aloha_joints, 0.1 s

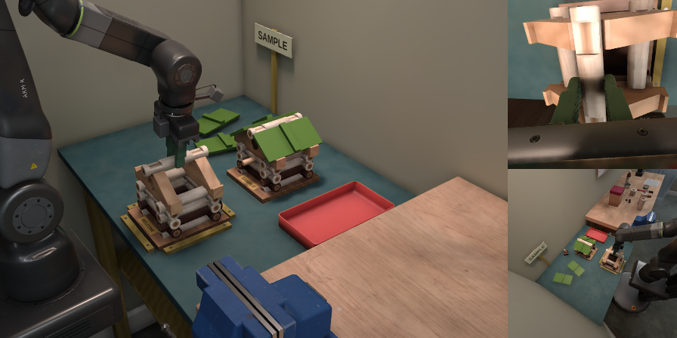R joints -4 12 109 13 58 1, 385 3 162, 1 19 -98, -6 -98 -19, 25. Torso joints 447. Base. Camera -93 -884 743, 52 67 -52, 79 -62 -1
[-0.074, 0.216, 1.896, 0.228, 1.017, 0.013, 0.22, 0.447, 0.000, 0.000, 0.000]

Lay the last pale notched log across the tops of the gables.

[-0.077, 0.229, 1.902, 0.223, 1.003, 0.016, 0.42, 0.447, 0.000, 0.000, 0.000]
